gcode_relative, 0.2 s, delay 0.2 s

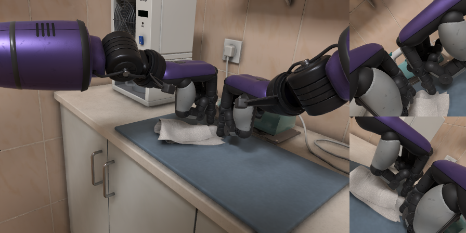R 925 -354 876, 37 22 -91, 87 26 41, 0, tips 37 77 141, 31 82 217, 11 76 130, -17 70 116, -39 68 105. L 971 -312 893, 30 -37 -88, -65 59 -47, 0, tips 37 -77 141, 30 -83 218, 10 -76 130, -18 -70 115, -39 -68 104. Camera 169 -255 1204, 93 5 -37, 8 -99 7

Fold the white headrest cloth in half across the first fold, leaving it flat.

T1 G91 G1 X-0.2 Y0.0 Z-3.2
